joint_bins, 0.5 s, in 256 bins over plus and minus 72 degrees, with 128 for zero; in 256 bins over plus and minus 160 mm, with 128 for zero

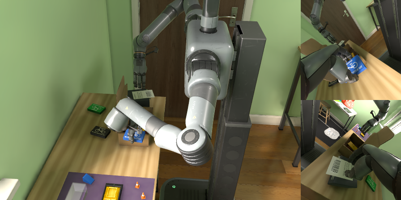R joints 34 102 -58 138 118 -42 -66, 347 -228 138, 0 0 -100, -4 100 0, 28, tips 17 24 124, 25 68 125, 6 69 124, -15 69 121. L joints 1 77 -22 134 108 -61 -67, 330 172 127, -4 -16 -99, 20 96 -17, 50, tips 16 -11 123, 26 -78 125, 6 -77 124, -15 -76 121. Torso joints 720. Base. Camera 162 1159 995, 8 -82 -57, -100 -10 0

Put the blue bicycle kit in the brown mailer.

128 128 128 128 128 128 128 74 128 128 128 128 128 128 128 128 128 128 128 128 153 96 86 137 53 130 204 93 128 128 128 128 128 128 128 128 128 128 128 128 128 128 128 128
